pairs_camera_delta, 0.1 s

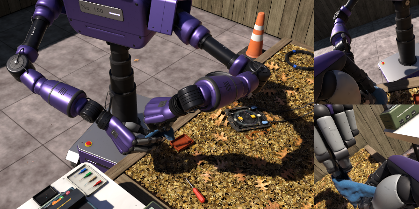R -7 166 1871, 87 14 48, 24 72 -65, 0, tips 26 70 219, 42 90 220, 11 92 221, -18 75 98, -39 74 89. L 33 99 1772, 10 61 78, 90 27 -33, 0, tips 26 -69 218, 42 -89 220, 11 -91 220, -18 -76 98, -39 -73 89. Camera 2066, 0 -77 -63

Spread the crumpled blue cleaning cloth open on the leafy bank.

R: position x=-2 y=-19 z=-17 rotation rx=-1.5 ry=-3.0 rz=+5.2 thumb thumb_x=+2 thumb_y=+22 thumb_z=-7 index index_x=-3 index_y=-11 index_z=-4 middle middle_x=-1 middle_y=-11 middle_z=-5 ring ring_x=+0 ring_y=+0 ring_z=+0 little little_x=+1 little_y=+0 little_z=+0 | L: position x=+30 y=-9 z=-2 rotation rx=+3.5 ry=-0.4 rz=-2.4 thumb thumb_x=+2 thumb_y=-21 thumb_z=-7 index index_x=-3 index_y=+10 index_z=-4 middle middle_x=-1 middle_y=+11 middle_z=-5 ring ring_x=+0 ring_y=+0 ring_z=+0 little little_x=+1 little_y=+0 little_z=+0
